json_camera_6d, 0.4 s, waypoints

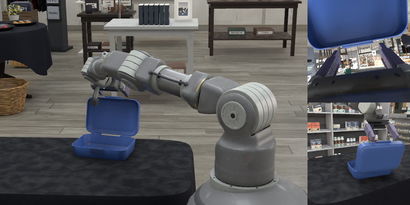R -151 -41 1941, 23 32 92, -96 -7 27, 94. Camera 703, -1 -96 -28
{"arm": {"position": [-0.151, -0.041, 1.941], "rotation": [-0.146, 0.946, -0.289, -0.961, -0.067, 0.267], "gripper": 0.094}}

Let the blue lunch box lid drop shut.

{"arm": {"position": [-0.152, -0.034, 1.941], "rotation": [-0.149, 0.946, -0.288, -0.960, -0.068, 0.272], "gripper": 0.094}}
